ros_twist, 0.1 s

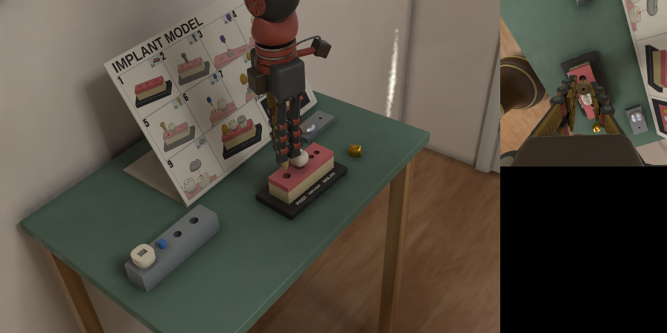R 704 43 126, 0 0 -100, 94 -35 0, 20. Camera 170 646 747, 55 -54 -64, -74 -66 -9

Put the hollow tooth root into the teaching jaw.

twist: {linear: {x: -0.006, y: 0.002, z: -0.016}, angular: {x: 0.00, y: 0.00, z: 0.00}}
gripper: {position: 0.017}
